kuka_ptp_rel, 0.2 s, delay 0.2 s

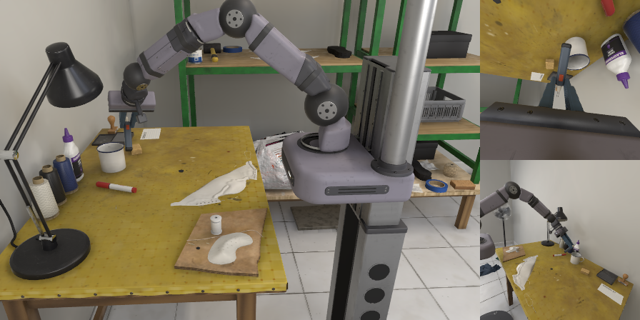R joints 12 41 84 -62 39 -75, 627 -279 167, 33 -65 -69, 93 34 12, 21. Torso joints 744. Camera 317 886 563, -4 -91 -42, -100 5 0

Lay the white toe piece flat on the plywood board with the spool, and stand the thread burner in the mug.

PTP_REL {A1 -1.68, A2 2.39, A3 1.51, A4 -14.94, A5 4.02, A6 11.55}
GRIP(13.3)
